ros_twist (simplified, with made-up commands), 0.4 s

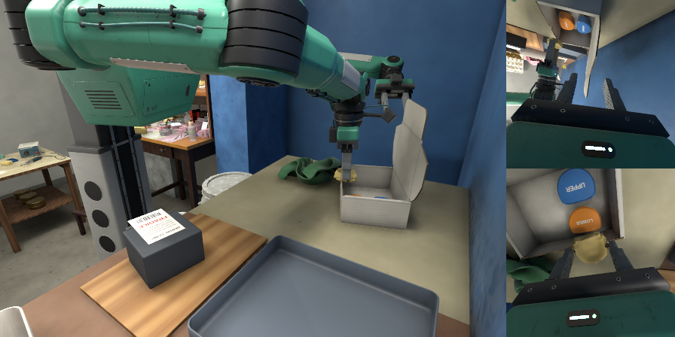R 598 63 120, 5 0 -100, -2 -100 0, 63. L 731 309 243, 4 -86 -51, 100 4 0, 46. Base. Camera 579 -649 396, -30 88 -37, 95 31 -3

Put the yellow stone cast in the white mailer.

right_twist: {linear: {x: 0.131, y: 0.197, z: -0.052}, angular: {x: -0.01, y: 0.00, z: 0.03}}
right_gripper: {position: 0.058}
left_twist: {linear: {x: 0.000, y: 0.000, z: 0.000}, angular: {x: 0.00, y: 0.00, z: 0.00}}
left_gripper: {position: 0.046}
cmd_vel: {linear: {x: 0.000, y: 0.000}, angular: {z: 0.000}}
